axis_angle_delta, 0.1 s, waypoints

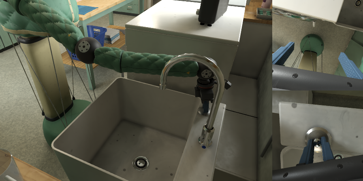R 1103 -223 883, 17 6 -98, 32 -95 -1, 19. L 543 -1 1284, 0 0 -100, 0 -100 0, 110. Camera 1124 -1001 1507, -35 73 -59, 90 43 0

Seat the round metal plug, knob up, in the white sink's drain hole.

right position: 0.0 0.0 0.0; rotation: -0.89 -0.42 0.16 0.7; gripper: 0.0
left position: 0.0 0.0 0.0
